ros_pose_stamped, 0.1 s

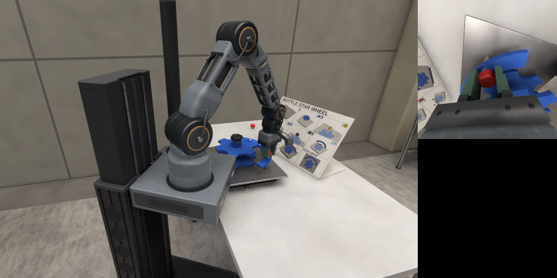R 298 309 128, 0 0 -100, -55 -84 0, 30. Base. Camera 306 -607 607, -26 87 -42, 96 29 0
pose: {position: {x: 0.2976, y: 0.3089, z: 0.1276}, orientation: {x: 0.958, y: -0.285, z: -0.001, w: 0.001}}
gripper: {position: 0.0300}
base: {forward: 0.0000, left: 0.0000, turn_left: 0.000}

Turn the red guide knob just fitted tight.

pose: {position: {x: 0.2983, y: 0.3083, z: 0.1276}, orientation: {x: 0.856, y: -0.516, z: -0.001, w: 0.001}}
gripper: {position: 0.0202}
base: {forward: 0.0002, left: 0.0000, turn_left: -0.001}
